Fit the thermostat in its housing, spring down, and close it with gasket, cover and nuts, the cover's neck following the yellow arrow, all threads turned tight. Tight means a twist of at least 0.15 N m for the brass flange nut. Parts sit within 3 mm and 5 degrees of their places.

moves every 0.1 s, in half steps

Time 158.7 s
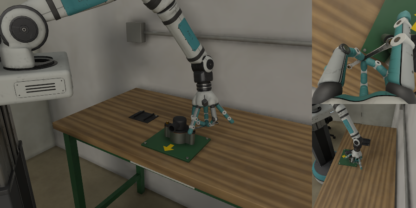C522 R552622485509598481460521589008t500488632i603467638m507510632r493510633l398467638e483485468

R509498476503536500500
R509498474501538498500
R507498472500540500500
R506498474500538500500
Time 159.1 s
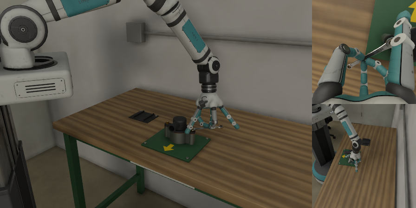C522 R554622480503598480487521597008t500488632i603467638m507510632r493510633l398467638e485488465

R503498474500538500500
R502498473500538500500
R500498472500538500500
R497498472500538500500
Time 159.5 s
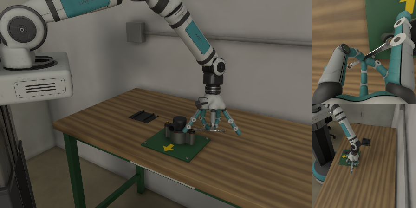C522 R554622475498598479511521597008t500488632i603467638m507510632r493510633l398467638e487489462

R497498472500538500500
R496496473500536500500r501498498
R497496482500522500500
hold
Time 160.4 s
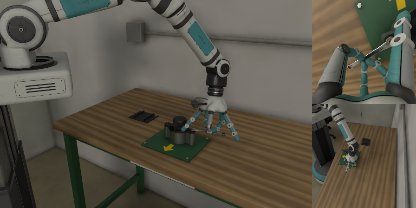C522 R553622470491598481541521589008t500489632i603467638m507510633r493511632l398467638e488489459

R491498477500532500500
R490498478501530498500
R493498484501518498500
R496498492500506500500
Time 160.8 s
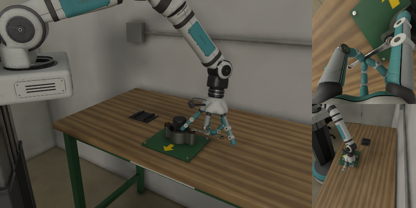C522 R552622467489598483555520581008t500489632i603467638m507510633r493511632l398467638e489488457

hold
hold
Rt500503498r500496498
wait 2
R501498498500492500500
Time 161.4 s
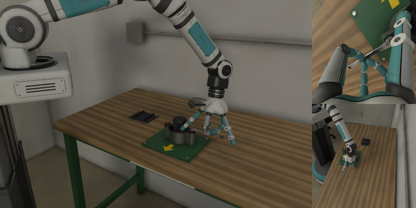C522 R552622467489598483555521581008t500489632i603467638m507510633r493511632l398467638e489489457

R505498504500486500500
R505498504500488500500
R504498501501492498500
R504498498
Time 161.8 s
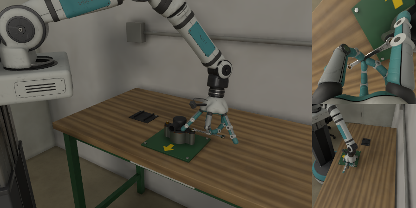C522 R553622468490598482549521585008t500488633i603467638m507510633r493510632l398467638e489489458

R507496498
R511498496
R512498495
R511498493
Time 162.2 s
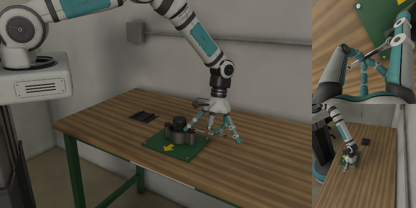C522 R555622467490598482549520585008t500488633i603467638m507510632r493510632l398467638e489491457

R509498495
R504498495
hold
hold
R498498499m498498498r500498499
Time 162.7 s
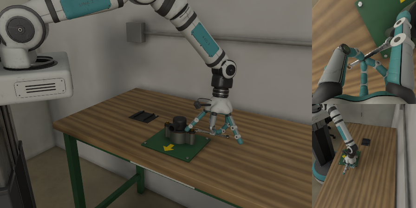C522 R556622467490598482549520585008t500488633i603467638m507510632r493510632l398467638e490491457

hold
hold
R502498510499484502500
R505498522496470502500
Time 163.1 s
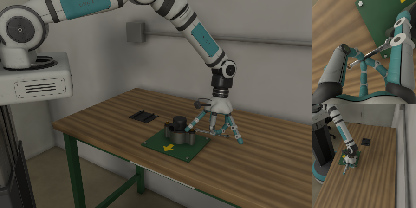C522 R557622468491598481545521587008t500488633i603467638m507510632r493510632l398467638e490492457

R505498528497464500500
R504498527497464500500
R502498525497466500500
R502498525497466500500
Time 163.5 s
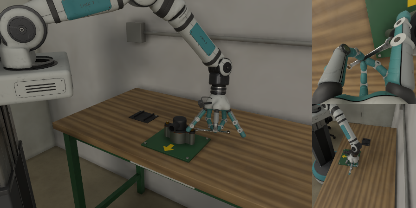C522 R558622474496597477521523595008t500488633i603467638m507510632r493510632l398467638e489493462

R499498526497466500500
R498498524497466500500
R495498525497466500500
R492496525497466500500
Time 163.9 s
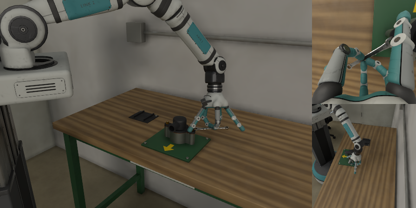C522 R558622480501597474496526597008t500488633i603467638m507510632r493510632l398467638e487493466

R491498524497464497500
R491498524497464497500
R489496522498466499500t500504496r501499500
R486498523500466500500
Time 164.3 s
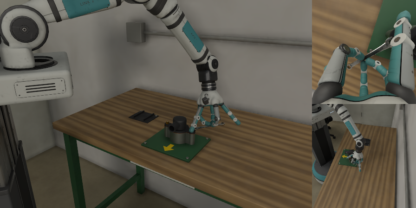C522 R557622485510596474471528592008t500488633i603467638m507510632r493510632l398467638e484490470

R483498520500466500500
R483498517500468500500
R488496508500480500500
R493498499
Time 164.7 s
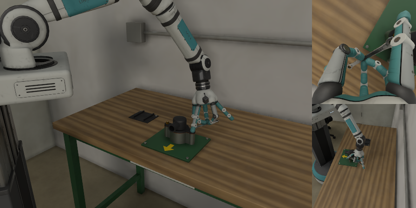C522 R554622489515596476452528583008t500488632i603467638m507510632r493510633l398467638e482487472

R497498495
R495498493500500500500
R494498498498496499500
R494498501498494499500
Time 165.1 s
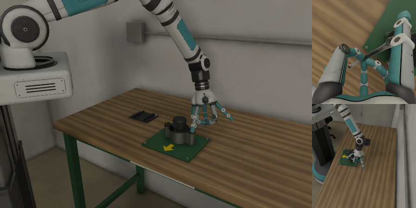C522 R553622489515596476451528583008t500488632i603467638m507510632r493510633l398467638e482486472

R499498494502502501500
R503496487506512502500
R498498493506504502500
R493498502502490501500
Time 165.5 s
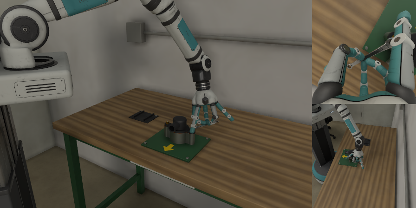C522 R553622488514597478453526584008t500488632i603467638m507510632r493510633l398467638e482486470

R494498501498496499500r501497498
R499496492497508497500
R499498492
R498498496498498499500
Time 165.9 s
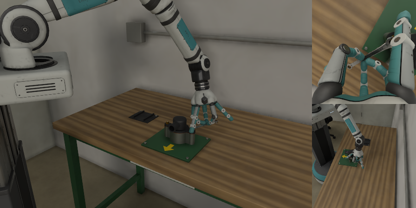C522 R553622488515596476453528584008t500488632i603467638m507510632r493510633l398467638e482486471

hold
hold
R498498499
hold
hold
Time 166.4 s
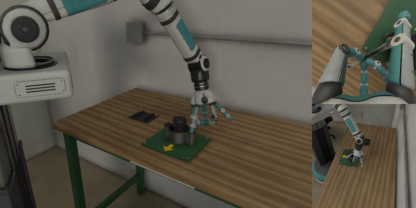C522 R553622488515596476452529583008t500488632i603467638m507510632r493510632l398467638e482486471

R495498496500498500500
R494498495500496500500
R494498492
R495498491500502500500
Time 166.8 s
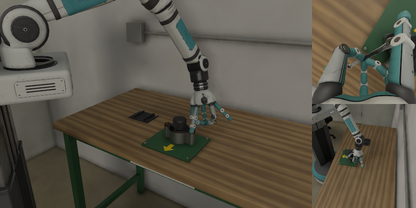C522 R552622487516596476451529582008t500488632i603467638m507510632r493510633l398467638e482485471

R496498492500504500500
R498498490502508501500
R504498485503518503500
R509498479505530504500
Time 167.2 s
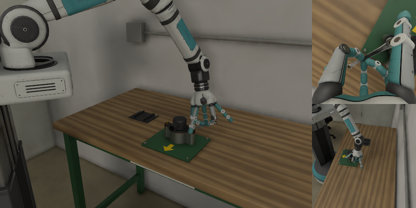C522 R552622486514596476455528585008t500488632i603467638m506510632r492510632l398467638e482486470

R511498475506536502500
R510498472507538501500m499498499
R507498472507538501500
R507498472507538501500
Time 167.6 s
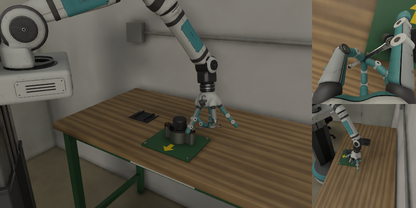C522 R554622482506597478478523595008t500489632i603467638m507510632r493511633l398467638e485488466

R506498471507538501500
R503498471506538502500
R502498470504538501500
R500498469504538498500
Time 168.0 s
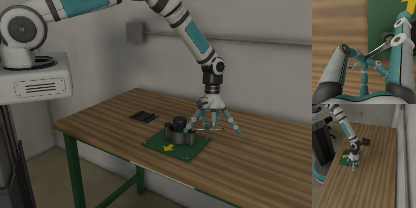C522 R554622477499598481505519598008t500490631i603467638m507511633r493511633l398467638e487489462

R496498468503538500500t500500501r501496497
R494498469503536500500t500499501
R497498479500522500500m498497498
hold
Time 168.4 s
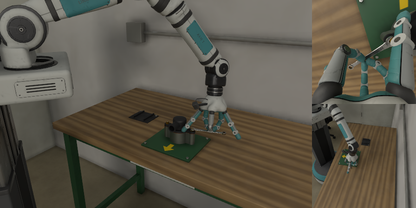C522 R554622472495599484531517594008t500491630i603467638m507511633r494512633l398467638e488488459

hold
R500498497
hold
R498498496
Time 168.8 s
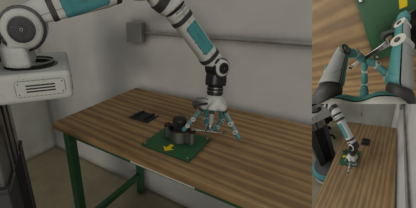C522 R554622472495598483531517593007t500491630i603467638m507510633r494511633l398467638e488488459

hold
hold
R498500496507490498500
R498500499511480496500
R499500502514480496500
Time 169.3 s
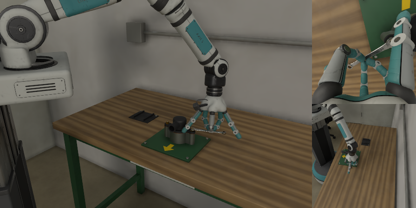C522 R554622473497599487525513596007t500491630i603467638m507510633r493511633l398467638e488487458

R499498504513486497500
R499498502510492498500
Rt500500501
hold
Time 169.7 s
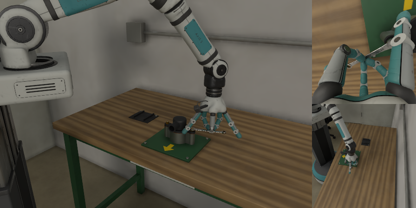C522 R554622473499600493519507598006t500491629i603467638m506510632r492510632l398467638e487485457

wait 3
R498498499
hold
hold
R501498498
R504498501500498500500
R508498499
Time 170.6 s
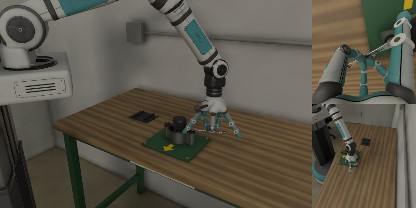C522 R555622474499600493518507598005t500492630i603467638m507509632r493509632l398467638e487486457

R511498499m498498498r502498499
R513498497
R511496499t500499502i510496491m500500501r500501501l490497491
R507498498t500502502m497498501r502499501
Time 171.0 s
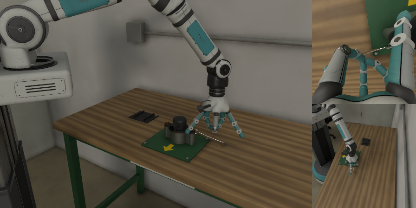C522 R557622474499600493518507598003t500491630i603467638m507508632r493508631l397467638e488487457

Rt500503502m497497501r503498501l491497492
R498498499t500504501m496496501
R498498499t500503500m496495501r504496501
Rm497498497r502499498
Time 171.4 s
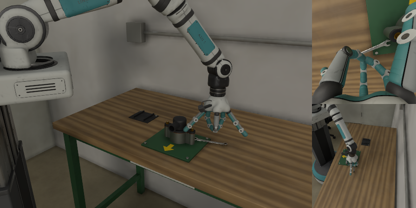C522 R558622474499600493518507598000t500494634i612463629m506506635r493507634l390464632e488488457

Rt500503497i496502503m496497496r504498497l500500499
Rt500504497i494502505m496497496r504498496l501500501
R500498497
R508498496502500501500t500498499i499500501m499501498r501501498l498499498
